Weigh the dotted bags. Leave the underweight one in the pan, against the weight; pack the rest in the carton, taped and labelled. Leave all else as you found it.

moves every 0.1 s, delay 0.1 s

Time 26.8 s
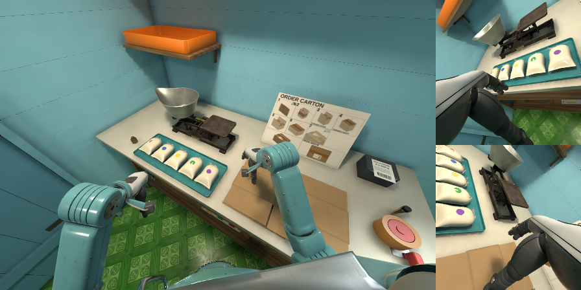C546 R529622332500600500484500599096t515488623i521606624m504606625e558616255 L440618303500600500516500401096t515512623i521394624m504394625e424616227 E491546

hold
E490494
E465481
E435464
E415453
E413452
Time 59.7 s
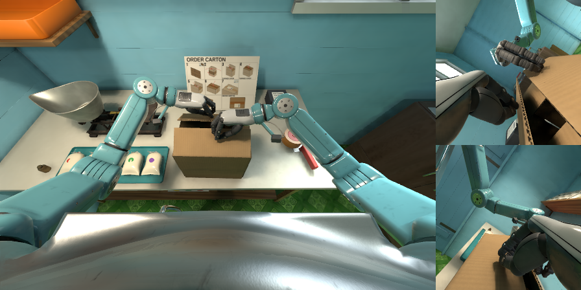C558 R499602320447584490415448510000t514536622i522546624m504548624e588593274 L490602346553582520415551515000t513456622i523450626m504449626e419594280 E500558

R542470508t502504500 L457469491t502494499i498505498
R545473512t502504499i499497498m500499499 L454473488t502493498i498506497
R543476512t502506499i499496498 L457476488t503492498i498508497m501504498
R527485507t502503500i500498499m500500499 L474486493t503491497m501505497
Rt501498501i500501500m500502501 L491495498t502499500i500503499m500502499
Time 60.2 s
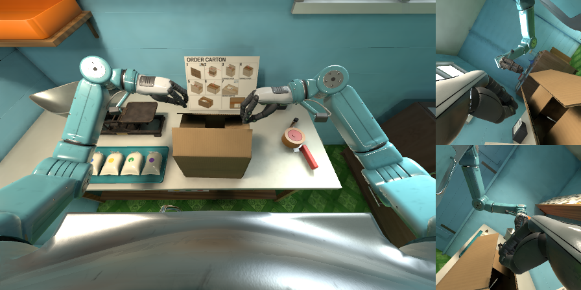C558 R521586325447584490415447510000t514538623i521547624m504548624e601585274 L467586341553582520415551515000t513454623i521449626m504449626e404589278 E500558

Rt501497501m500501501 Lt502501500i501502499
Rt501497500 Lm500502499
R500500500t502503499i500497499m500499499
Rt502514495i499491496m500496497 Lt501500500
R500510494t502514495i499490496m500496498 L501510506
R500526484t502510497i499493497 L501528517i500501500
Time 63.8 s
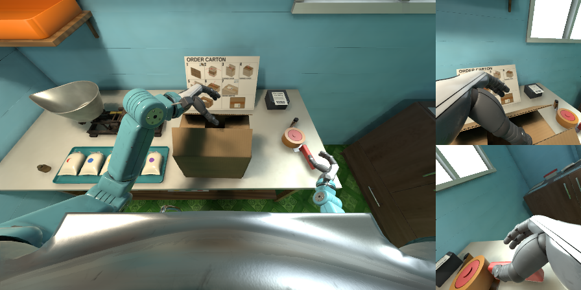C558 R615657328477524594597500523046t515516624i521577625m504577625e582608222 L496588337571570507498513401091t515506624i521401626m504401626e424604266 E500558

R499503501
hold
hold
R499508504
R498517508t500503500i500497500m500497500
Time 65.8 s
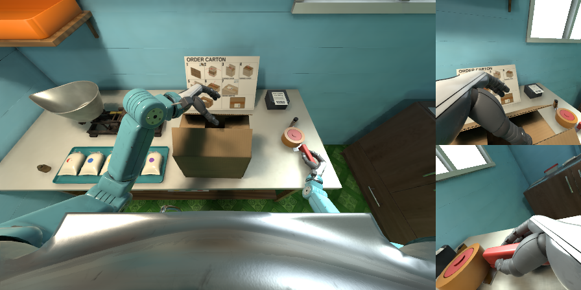C558 R614668336478525594597500523020t515527625i521562626m504563625e582609239 L496588337571570507498513401091t515506624i521401626m504401626e424604266 E500558

Rt500502500i500496499m500499500
Rt501512497i499489497m500497498
Rt502523493i499484495m500494497
Rt503529489i499481492m501491496
hold
Ri498480492m501491496
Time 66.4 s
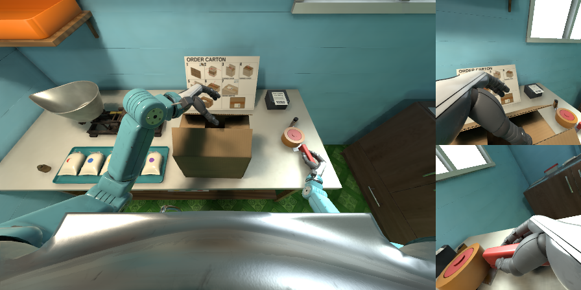C558 R614668337478525594597500523016t516529624i522560626m504560625e582609239 L496588337571570507498513401091t515506624i521401626m504401626e424604266 E500558

hold
hold
hold
Re496501500
Re491503501
Re489503501
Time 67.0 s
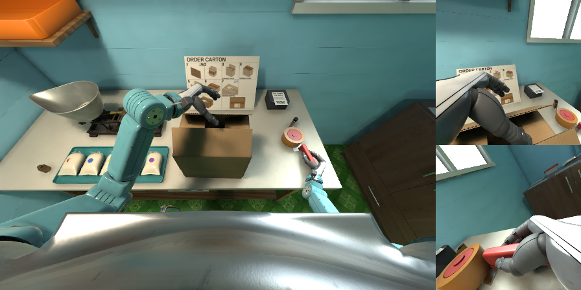C558 R614668337478524594597500523016t516529624i521560626m505560625e581609239 L496588337571570507498513401091t515506624i521401626m504401626e424604266 E500558

Re489503502
Re489503502
Re490502502
Re490502503
R499496501498500500500
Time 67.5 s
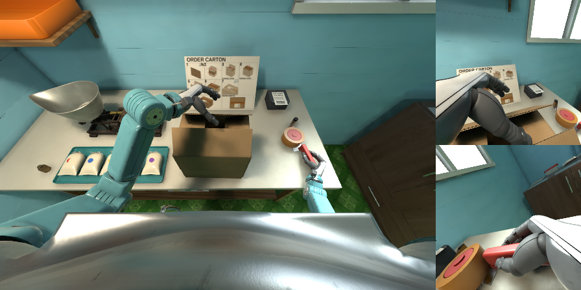C558 R614668337478525594597500523016t515529624i521560626m505560625e576611240 L496588337571570507498513401091t515506624i521401626m504401626e424604266 E500558

R499485504493500499500e488504483
R499474507488500498500
R499467509485500497500
R497461513482499496500
R496456519478499496500t509529490i499483493e506499501
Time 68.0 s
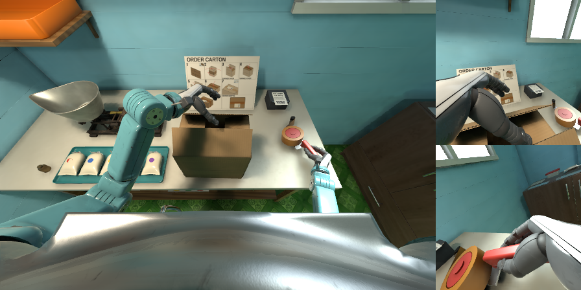C558 R613657340479543588597501523016t511528624i521558625m505562625e570612232 L496588337571570507498513401091t515506624i521401626m504401626e424604266 E500558

R495454524477500496500e519496515
R495455527477500496500e524494530
R495459530476500496500e520491547
R493463533476500496500t511529489e514486560
R493465536476500496500
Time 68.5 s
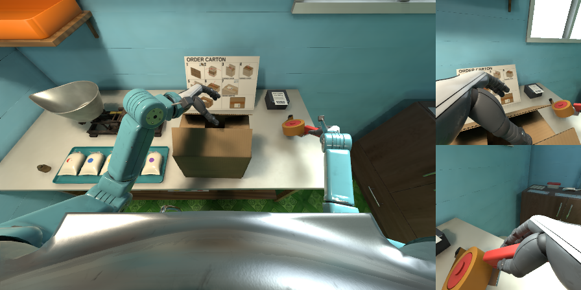C558 R611635353484578561598503522017t511528624i521558625m505561625e577610244 L496588337571570507498513401091t515506624i521401626m504401626e424604266 E500558

R494466534477500496500
R497460521482500497500
R499457506489500499500
R499471499496500500500
R499489499
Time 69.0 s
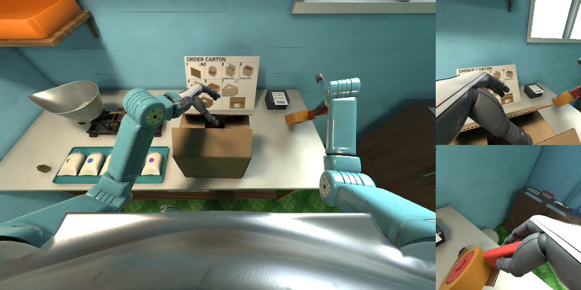C558 R609616363489594533598504521016t515528624i521559626m505561625e580598273 L496588337571570507498513401091t515506624i521401626m504401626e424604266 E500558

hold
hold
hold
R500498500 L500499499
R500493500e494495502 L500494500e502495500
R500485500e487488503 L500486500e503487499
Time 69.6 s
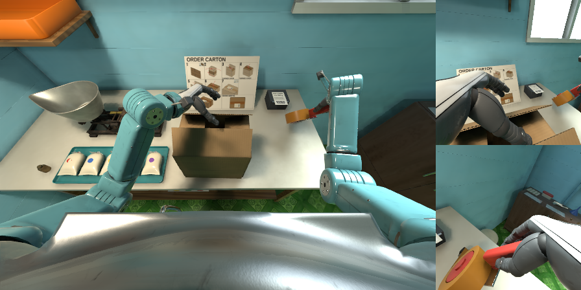C558 R609616363489594532598504521016t516528624i521559626m505560625e580597274 L496588337571570507498513401091t515506624i521401626m504401626e424604266 E500558

R500477500e483481504 L499479499e503480499
R500473499e483478505 L499476499e503478500
R499474499e485478505 L500476499e503478501
R499479500e487479503 L500479500e503479500
R500482500e487479503 L500482500e502480498
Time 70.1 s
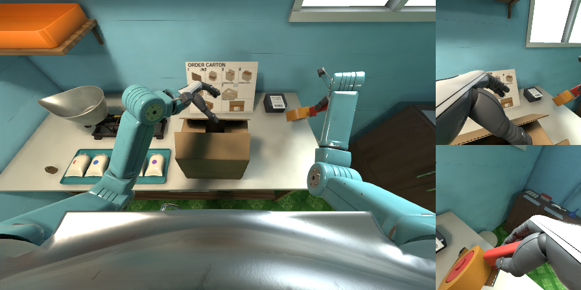C558 R609614364489594533598504521016t516529624i521559626m505560625e572597278 L496586338571570507498513401091t515506624i521401626m504401626e426604268 E500558

R500486500e486480502 L500488500e501482494
Re489489501 Le501491496
hold
hold
L500499500500500500500
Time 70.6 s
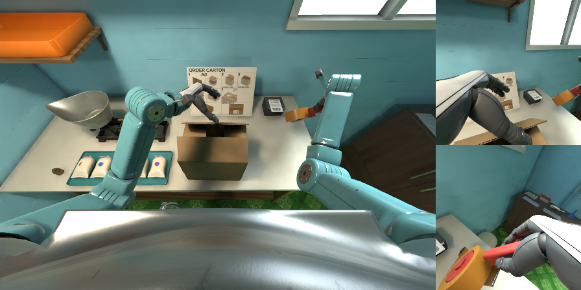C558 R609616365489594532598504521016t516529624i521559626m505560625e567596280 L496588339571570507498512401091t515506624i521401626m504401626e427605267 E500558

hold
R500498499 B500502501
B502510504
B505523509
B507537514
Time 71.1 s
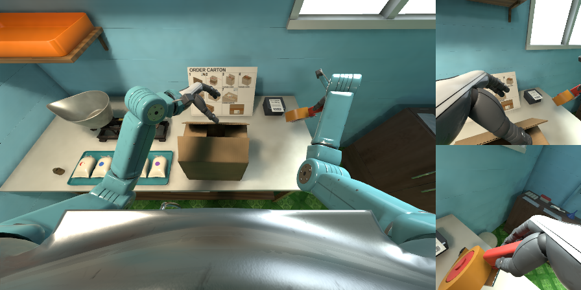C558 R609616365489594533598504521016t516529624i521559626m505560625e566596280 L496588339571570507498512401091t515506624i521401626m504401626e425605267 E500559

B509548518
B510554520
B510556521
Ri499481492m499492497 B509554520
B509548518
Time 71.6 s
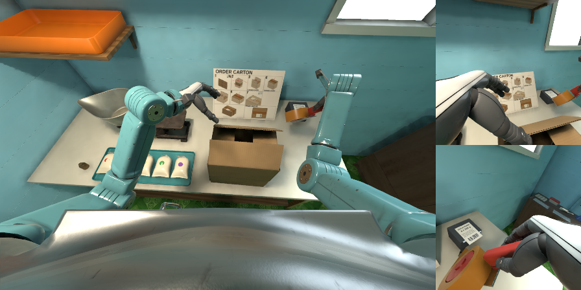C558 R609616365489594532598504521016t516529624i521559626m505560625e567596280 L496588339571570507498512401091t515506624i521401626m504401626e427605267 E500558

B507538515
B505525510
L504499499 B502511504
hold
hold
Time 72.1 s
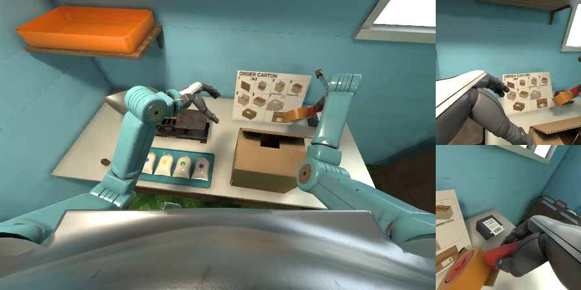C558 R609616365489594532598504521016t516528624i523559626m503560625e568596279 L497588339571570507498512401091t515506624i521401626m504401626e428605267 E500558

hold
hold
hold
hold
hold
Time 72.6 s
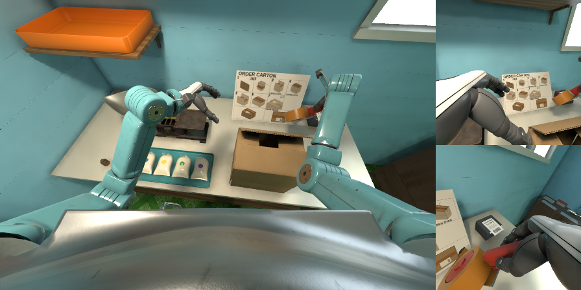C558 R609616365489594532598504521016t516528624i523559626m503560625e567596280 L497588339571570507498512401091t515506624i521401626m504401626e427605267 E500558

R513486491499489503500e525500494 L528507493500501500500e501497506
R524473483498477504500e543497491 L555515486500503500500e504493514
R531468479497473505500e545491493 L568517483500503500500e509490520
R530469479497473506500 L568518483500503500500e518490521
R529467480497472505500 L565518484500503500500e532495512
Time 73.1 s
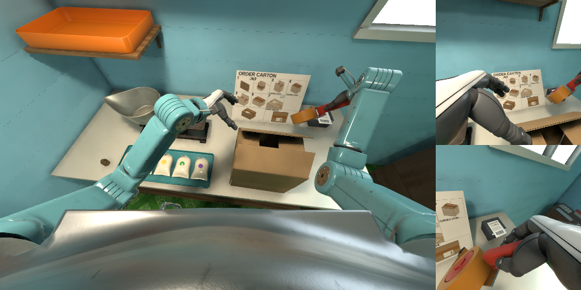C558 R617608360477594525589509545016t516529624i523559626m503560625e580595277 L516593334571570505495512401091t515506624i521401626m504401626e429602272 E500558

R528467481497473505500 L565518483500503500500e544500502
R527467479496476507500 L567517482500504499500e544495504
R524467478494481508500 L568518482500504499500e538485514
R517464478490489508500 L566518483500503500500e537476521
R510463479487498509500e525462507 L561519485500503500500e539473520
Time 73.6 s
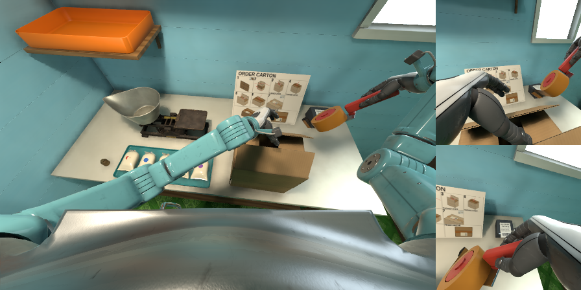C558 R630591348461592503558522578016t517529624i523559626m503560625e600581279 L552603325571570500488512401091t515506624i521401626m504401626e449598278 E500558

R503465481485506509500e537462489 L545524489e530478514
R499470481484513508500e546458473 L528530493500501500500e519485508
R496475481484517508500e540455472 L515533496t500494500i500505500m500505500e511491504
R493477484484519507500t504529489i497480491e529454478 L505532498t500490500i500510500m500510500e505496501
R491480487485519506500e520456485 L499531500t499494501i500502501m500501500e502502496
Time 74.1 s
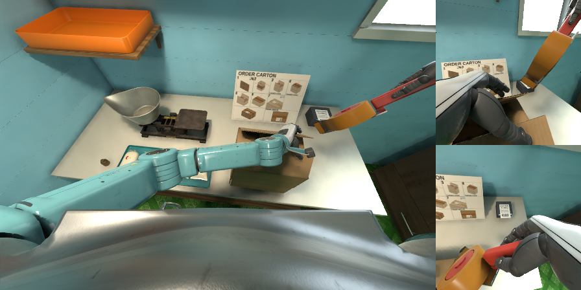C558 R631573337448584485562550561016t517529624i523560626m503560625e619559272 L573617320571570498485512402089t516505625i521402626m504401626e463588285 E500558

R492482489487518506500e513461489 L498529501500500500500e503506493
R493484489488516506500e508466492 L499528500
R492485490489515505500e506467493 L499524500t497497500i500503500m499502500
R488484492489515504500e502468496 L499516500t497497500m499504500e502503495
R486484492489514504500e500469497 Lt497496500i500504500e502502496
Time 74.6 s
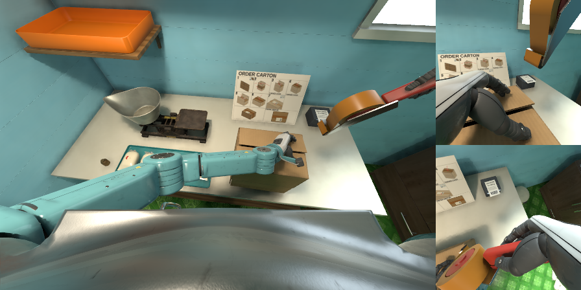C558 R626564330436575483571566525016t518529624i523561626m503560625e627539265 L574629320572570498484513402079t519497626i521405627m506402625e465589282 E500558

R482484493489514503500e498470498
R469481495489514500500t502527489i497478491m501492497e496470500 Lt495494500i500503500m498505501
R453479498490512498500e492469506 Lt495493500i500503500m498506501
R443483504494507495500e489474512 L500508500t495491500i500504500m498507501
R439487509497503493500t500527490e484475517
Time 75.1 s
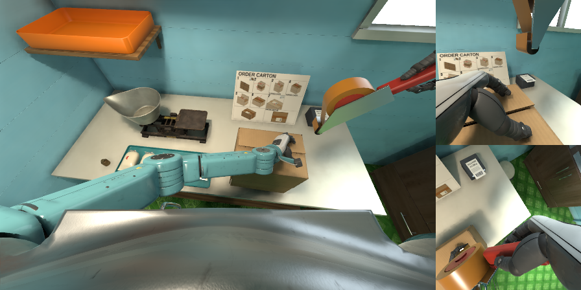C558 R610555327432572486573568492016t519530624i521561626m504559625e625522265 L574630320572570497484513402075t521495626i521410627m506401625e465590282 E500558

R438488511498500492500e478470522 Lt495490500i500504500m498509500
R438489510499500492500e473470525 Lt495489500i500504500m498510500
R437491509499500493500e467470527 Lt495488499i500505499m498510500
R437494508499500493500t498527489m501494497e463474528 Lt495489498i500505499m498511500
R437497508499500493500e460480528 Lt495487498i500507499m498513500
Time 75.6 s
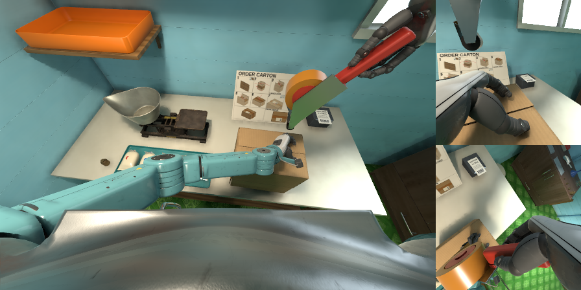C558 R577549331444582485583554487016t519530624i521561626m504559625e613507276 L574630319572570498484513402062t522487626i521417627m506404625e465590282 E500558

R437501507499500494500e457485529 Lt495493499
R437503505499500494500e453488528 Lt495501500i500499500m498508500
R437505503499500494500e449491526 Lt496508501i500495500m498505500
R438512502499499493500e443491521 Lt496510501i500493500m498503500
R440518501499500492500e440495518 Lt496512501i500494500
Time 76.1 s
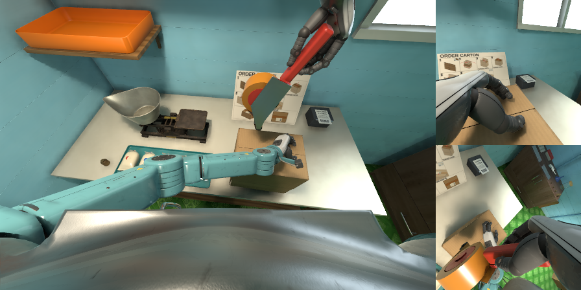C558 R543551334457589482590541486016t518530624i521561626m504560625e588499292 L574630320572570498484513402048t520478624i521420626m506411625e465590281 E500558

R443525500499500492500t499527490e441505518 Lt496512500m498501500
R447531499499500492500e442513516 Lt495512500i500497500
R456535498499500492500 Lt495511500i500498500m498499501
R466538497500500492500e459529514 Lt495510500i500498500
R478541497500500494500e475537515
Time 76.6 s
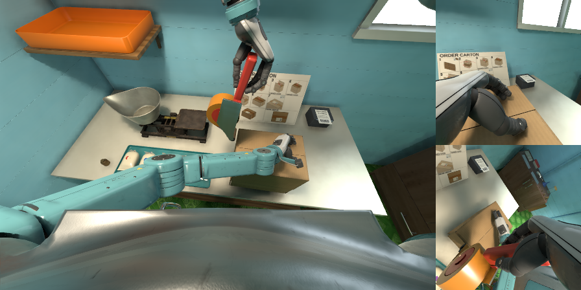C558 R513566334473594479596524485016t516529624i521560626m504560625e555503301 L574630319572569498484513402057t520484624i521413626m506412625e465590281 E500558

R487543498500500495500e487542514 Lt495509500
R491543498500500496500e489544512 Li500499500
R492538498500500496500e489541508 Le500501499
R496522499
hold
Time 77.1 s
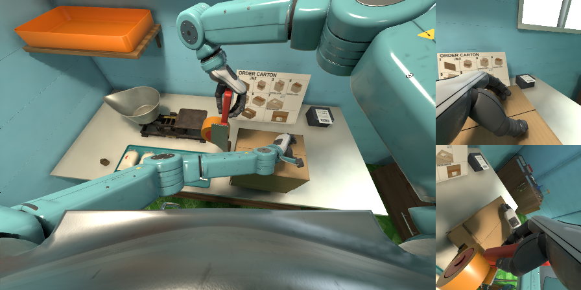C558 R505586332483596479598514485016t515529625i521560626m504560625e545524307 L574629319572569498484513402060t520487625i521412626m506412625e465589282 E500559

R501500500
hold
R502499499499500500500
R507499494499501498500e507504502
R511499491499501496500e509507503
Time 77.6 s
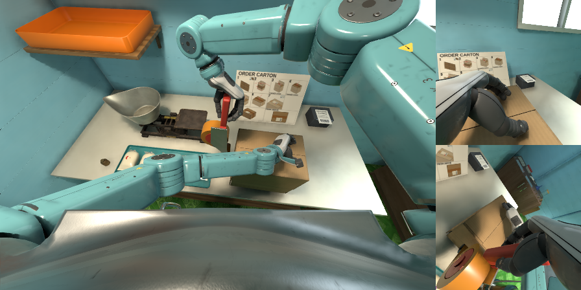C558 R505591332485596478598512485016t515529625i521560626m504560625e545527307 L574630319572569498484513402061t520488625i521412626m506412625e465590282 E500558

R510499493499501493500e501505501
R507498497498500490500e488499498
R506499499498500489500e480492496 Lt495507500
R507499500498500488500t503529489i499481492m500491496e477488493
R509498500498500487500t506530489i499485494m500493497e475490492
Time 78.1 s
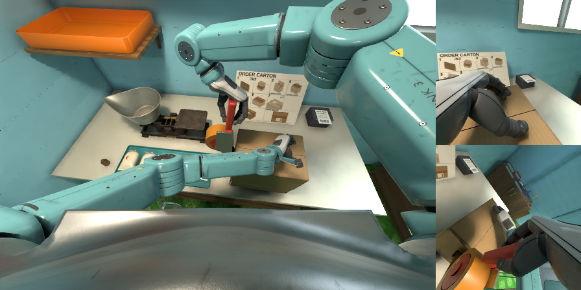C558 R509591329498597476599498484017t512527625i521557625m504560625e543528307 L574630319572569498484513402061t520488625i521412626m506412625e465590281 E500558

R508497500498500488500e474492492
R507493500499500491500t510534489i499491496e482492494
R506490500e491493497
R506489500500500496500t513535489i500493497e494493498
R505490500499500496500e494494497
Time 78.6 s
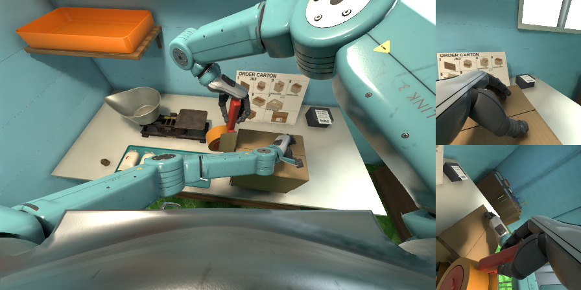C558 R512590328510596474598486484018t507522625i520551624m504559625e536522304 L574630319572569498484513402061t520488625i521412626m506412625e465590281 E500558

hold
Rt513536488i500494497
hold
hold
R506490500499500497500t514537487
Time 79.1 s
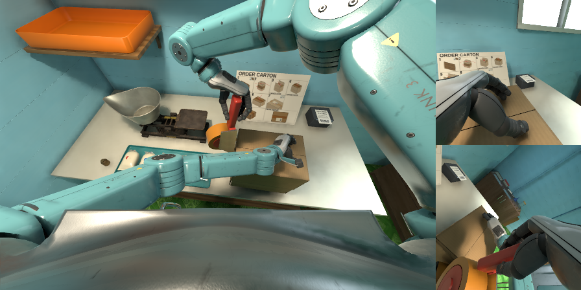C558 R512587328510596473598485484018t509522625i522551623m504559625e535520303 L574630319572569498484513402062t520488625i521412626m506412625e465590281 E500558

R509482499498500498500e503488498
R512481499498500499500
R513484498498499501500i498488495
R516487498499499503500t505532488i498485494e523490503
R519489498500500504500e530492504
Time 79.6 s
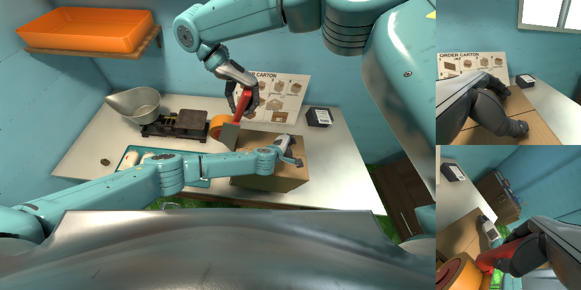C558 R516579327507596472598489485018t518526625i522557625m504560626e540513303 L574630319572569497484513402062t520488625i521412626m506412625e465590282 E500558

R522493498501501505500e530488501
R524496497501500505500e530486498
R524499496501500505500e530490498
R524500496500500506500e531492497
R526502497500500506500
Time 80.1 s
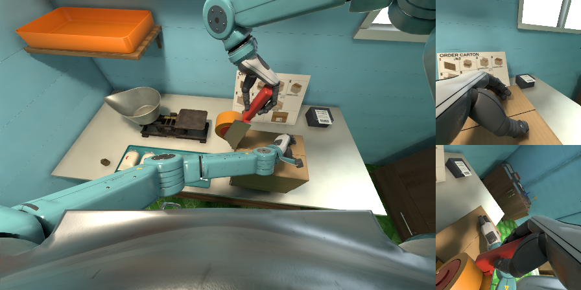C558 R526577326492596474599504485018t517526625i522557625m504560626e558507303 L574630319572569497484513402062t520489625i521412626m506412625e465590282 E500558

R528502496500500505500
R529503495500500505500
R530505495500500506500
R531505496500500505500t504533488i498487494
R529505496500500504500 L499505500
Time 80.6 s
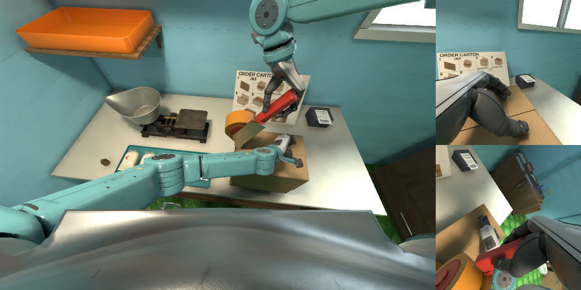C558 R540578324477594477597520485018t517525625i522557625m504560626e579505299 L574630319572569497484513402062t520489625i521412626m506412625e465590282 E500558

R517505497500500502500 L498494496t495507500i500499500m499498500
R506504499 L497483489499500501500t495508500i500498500m499497500
L494481473498504501500t497506500i500497500
L491488458495509502500e482502507
L491496459491516504500e481493515
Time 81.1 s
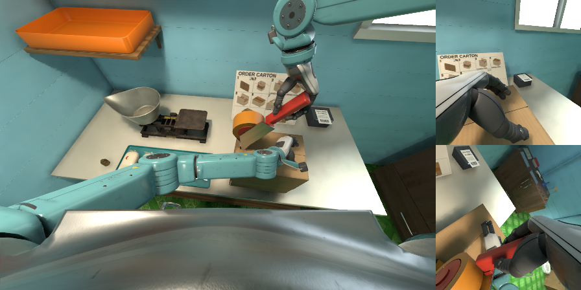C558 R546579323472593477596525485018t517526625i522557625m504560626e588506295 L572624311570571493480510402073t515497625i521409626m504409625e461590283 E500558

L492500467488521505500e484482523
L491503472487524505500e488477524
L491506474487523505500e492483517
L493512481492515503500e496498503
L496517488496506501500e498510492
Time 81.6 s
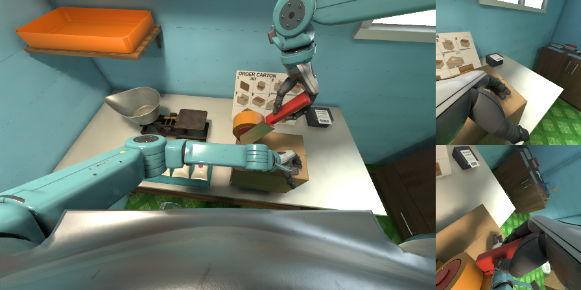C558 R546579323473594477596524485018t517526625i522557625m504560626e588505295 L566626292555571455447488416074t515498625i521409626m504409625e454584292 E500558

L498513495e499510492
Ri498486495m500492496 L498510498499501501500e500505496
Lm498498501
hold
L501506500m495497502
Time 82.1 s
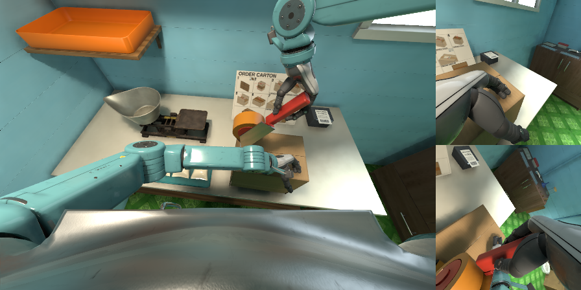C558 R546579323473593477596524485018t516526625i521557626m503560625e588506295 L566628290554570453444489418073t515498625i521409626m507410624e453587289 E500558

L505496507
L510486518m496496502
L515486537500498501500m496496501
L515492549502494499500m500500499
L510498542507487498500m501501499
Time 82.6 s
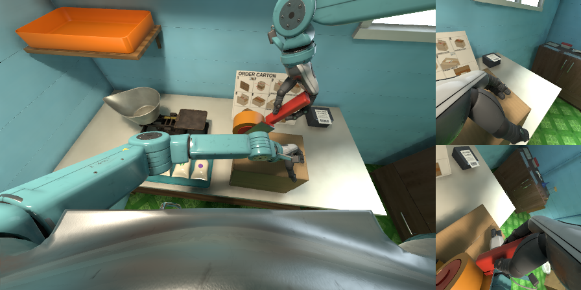C558 R546579323473594478596525485018t516526625i521557626m503560625e588506295 L570624301554570454446488417075t515498625i521409626m502407626e457581292 E500558

L506502528511480496500t500501500
Rt503532488 L503504520513475495500i500499500e505525477
L502506516514474494500t500493500i500504500m501503500e508522476
L502513510511481495500t500499499i500502499e510515480
L502522504506491497500t500498499e509509487
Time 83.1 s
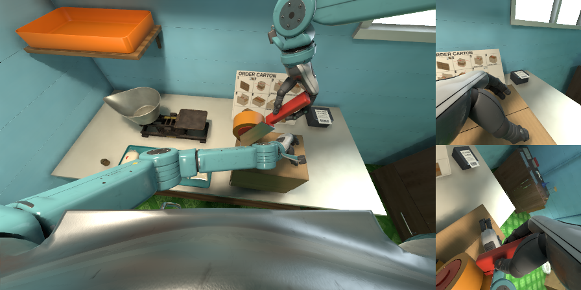C558 R546579323473594478596524485018t516526625i521557626m503561625e588506295 L573626316570571492480509402071t515495625i521410626m504409625e463588285 E500558

R493502500498499496500 L501518501502497499500t500494500i500504500m500504500e506504493
R484500500498499494500 Lt498500500i500499500m499500500e502502497
R479500501497499493500 Lt495501500i500499500m499500500
R479501501497499493500 Lt493502500m499501500
R479502501497499493500e465500510
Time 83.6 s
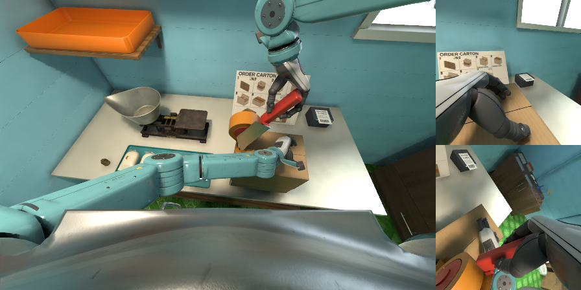C558 R540577323480595476597517485018t516526625i521557626m503561625e581505298 L574630317572570497484512402069t520494624i521411625m505410625e465590282 E500558

R479502501497499493500 L499508501t492502500
R479503501497499493500 Lt491502500m498501501
R479504501497499493500 Lt490502499
R480505501498499492500 Lt489502499
R480506502498499492500 Lt488502499
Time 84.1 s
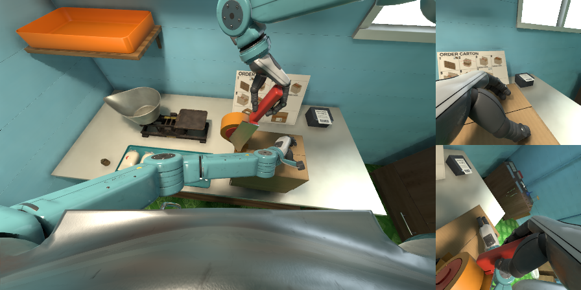C558 R529576324492596473599504486018t516527624i521558626m503561625e565505302 L574630317572570497484512402070t519495625i521411625m505411625e465589282 E500558

R480507502498500493500 Lt488502499
R480508502498500493500t502530490i499482492m501491496 Lt487502499
R481512502498499493500e471522506 Lt487502499
R481516502498499494500e469521504 Lt486502499
R483521502498500495500e468515499
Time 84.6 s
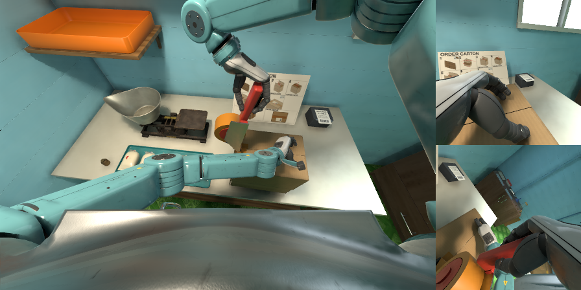C558 R520575325507595471598489487017t516527625i523558626m504561625e549510304 L574630317572569497485512402070t518496624i521411625m504411625e465590282 E500558

R485527502498500496500e472518499 Lt486501498m499499500
R489534502e480521502 Lt485501498
R503500504500500500500e500499499 L501502504500500500500t485498498
Re501499500 Lt485498499m499498500
Re504503502 Lt487498499m500499500
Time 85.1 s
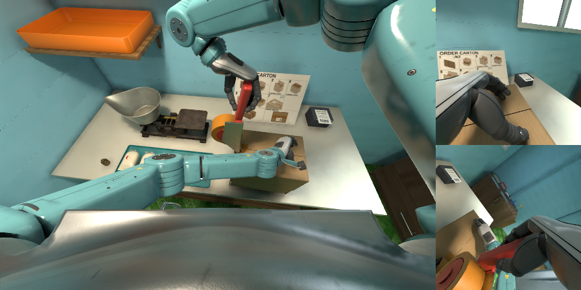C558 R516575326512595470598483486017t515528625i524558626m504562626e538512302 L575629317573569496485510402071t514496624i521411625m503411625e465590282 E500559

Re504505503 Lm501500500
Re504506503 L498504500
Re504506503 Lt490501499
Re504506503
R499502501500500502500e504506503 Lt491502499
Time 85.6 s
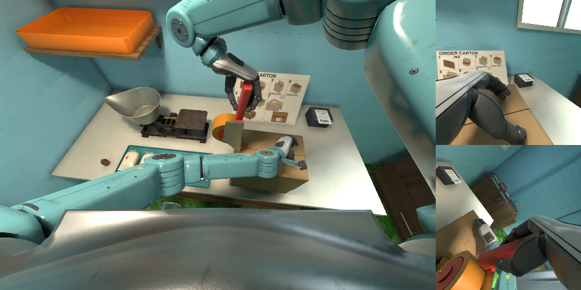C558 R516575326512595471598483486017t515528625i524559626m504562626e538511302 L575629317573569496485510402069t513495624i521411625m504411625e465589282 E500558

R498498502501501510500e519499504 L496510502502500502500t492502499e499500501
R497493504503501520500e538494506 L495516503503500503500
R491494506504501521500e534499506 L496516504t491502499
R484499506503501515500e514508505
R481509504501501509500t501528489e501518506 L497515502
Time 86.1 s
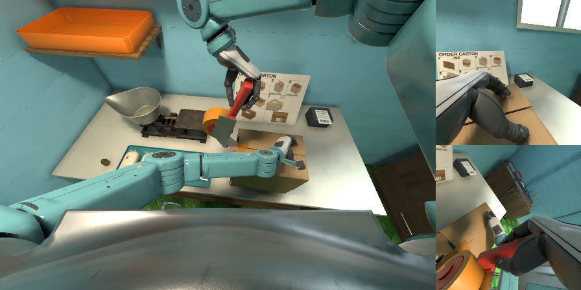C558 R513574328492596475599504485017t516529625i524559626m504562626e549511304 L575630317572569496484512402069t517495625i521411625m506411625e465589283 E500558

R483517503501500506500e497522507 Lt487502498m498500500
R490524502500500503500e497526507 Lm497500500
R496527502500500501500e498529507 Lt485503498
R498529501500500499500e497532506
R498529501e496527504 Lt484503499m496500501
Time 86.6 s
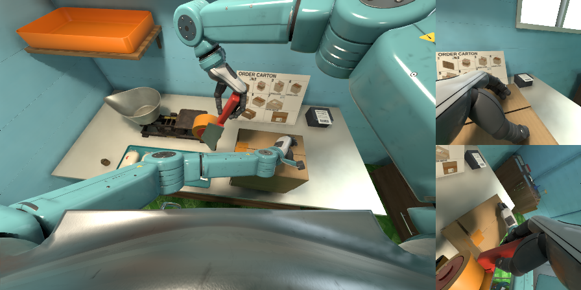C558 R505584329484596475598513485017t516529625i524559626m504562626e548524307 L575630317572569496484512402070t518495624i521411625m506411625e465589283 E500559

R499520501500500500500e498516502
Lt483503498
Rt500528489m501489495
hold
Lt483503498m497500500
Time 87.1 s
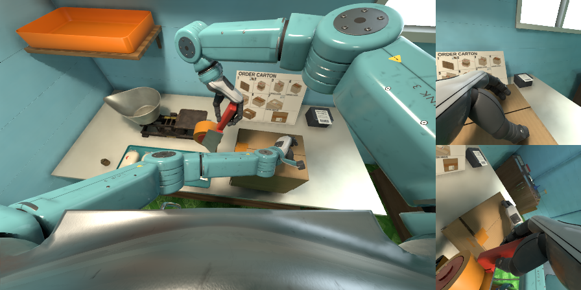C558 R504592329486596475598511485017t516529625i524559626m504562626e546531308 L575629317572569496483512402069t517495624i521411625m504411625e465588283 E500558

Lt482504498
hold
R502500502
Lt481504497
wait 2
R502500502497499493500e479495496
